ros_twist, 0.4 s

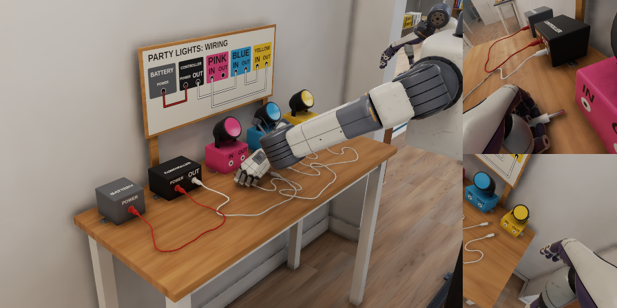R 376 -442 1110, 0 0 -100, 100 0 0, 96, tips 15 -12 123, 21 106 124, 4 106 125, -13 107 122, -28 104 102. L 600 165 794, 37 -4 -93, -1 -100 3, 1, tips 18 -35 105, 19 -58 106, 6 -44 71, -10 -40 63, -21 -39 57. Base. Camera -232 1178 1519, 60 -68 -43, -75 -66 1

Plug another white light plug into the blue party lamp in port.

right_twist: {linear: {x: 0.000, y: 0.000, z: 0.000}, angular: {x: 0.00, y: 0.00, z: 0.00}}
right_gripper: {position: 0.096}
right_thumb: {thumb_x: 0.000, thumb_y: 0.000, thumb_z: 0.000}
right_index: {index_x: 0.000, index_y: 0.000, index_z: 0.000}
right_middle: {middle_x: 0.000, middle_y: 0.000, middle_z: 0.000}
right_ring: {ring_x: 0.000, ring_y: 0.000, ring_z: 0.000}
right_little: {little_x: 0.000, little_y: 0.000, little_z: 0.000}
left_twist: {linear: {x: -0.012, y: -0.019, z: 0.082}, angular: {x: 0.00, y: 0.00, z: 0.00}}
left_gripper: {position: 0.000}
left_thumb: {thumb_x: -0.001, thumb_y: 0.008, thumb_z: 0.006}
left_index: {index_x: -0.001, index_y: -0.005, index_z: 0.006}
left_middle: {middle_x: 0.000, middle_y: 0.000, middle_z: -0.010}
left_ring: {ring_x: 0.000, ring_y: 0.000, ring_z: -0.007}
left_little: {little_x: 0.000, little_y: 0.000, little_z: -0.006}
cmd_vel: {linear: {x: 0.000, y: 0.000}, angular: {z: 0.000}}
